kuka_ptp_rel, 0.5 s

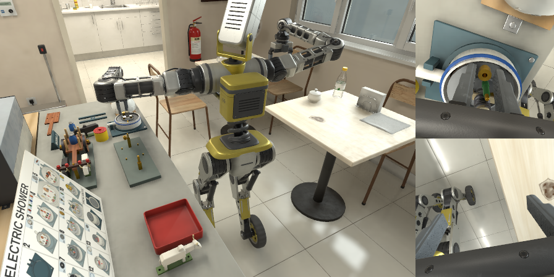R joints 31 104 -9 119 -68 104 -153, 287 -404 241, 0 0 -100, 0 -100 0, 110. L joints 54 90 -59 103 89 -85 25, 352 474 69, 0 0 -100, 21 -98 0, 25. Torso joints 390. Base. Camera -966 478 697, 79 -28 -54, -34 -94 -1

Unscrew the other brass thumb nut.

L: PTP_REL {A1 -1.08, A2 0.04, A3 1.04, A4 0.25, A5 -0.30, A6 0.04, A7 -24.55}
L: GRIP(0.0)
